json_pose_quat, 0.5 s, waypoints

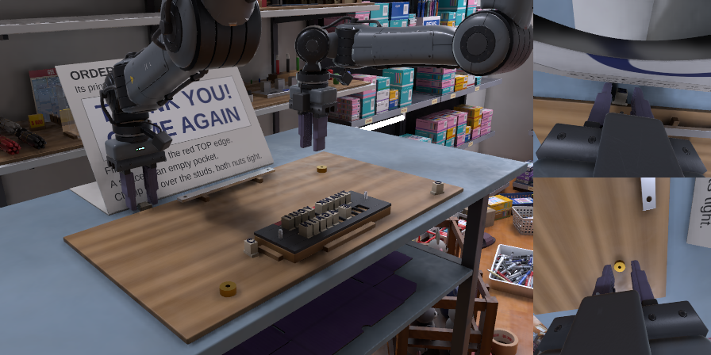R 430 -207 877, 0 0 -100, 100 -3 0, 28. L 554 146 820, 0 0 -100, -11 -99 0, 32. Base. Camera -245 574 1177, 68 -65 -34, -70 -72 -3
{"right": {"position": [0.430, -0.207, 0.877], "rotation": [0.001, 0.717, 0.697, 0.001], "gripper": 0.028}, "left": {"position": [0.554, 0.146, 0.820], "rotation": [0.001, 0.998, -0.057, -0.001], "gripper": 0.032}, "base": [0.000, 0.000, 0.000]}

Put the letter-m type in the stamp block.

{"left": {"position": [0.554, 0.147, 0.823], "gripper": 0.000}}
